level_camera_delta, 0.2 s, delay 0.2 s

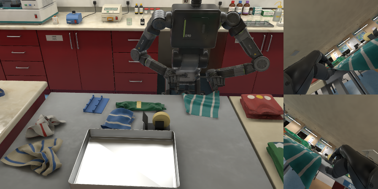R 210 701 1247, 4 47 -88, 1 -88 -47, 11, tips 15 28 124, 15 65 125, 7 43 75, -10 40 66, -21 40 59. L 437 704 1229, -5 47 -88, 2 88 47, 0, tips 16 -40 124, 17 -54 125, 7 -45 63, -10 -43 56, -22 -42 51. Base. Camera 1520, 0 51 86, 100 0 0

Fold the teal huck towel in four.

R495499507500500500508t500494500i500506500m500500500r500500499l500500500 L500500500t500489496i502510496m500500500r500501499l500500500 B500500500
